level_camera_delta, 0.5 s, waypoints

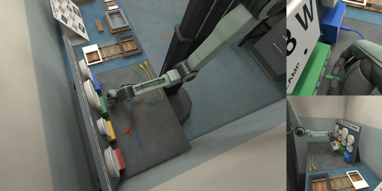R -159 909 292, -30 85 -43, -31 34 89, 0, tips 22 42 129, 26 66 132, 8 54 76, -13 52 68. Base. Camera 946, 6 92 38, 100 -7 0

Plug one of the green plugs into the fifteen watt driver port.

R495499496500500500500t504517490i502483489m500499501r500501500 B500500500
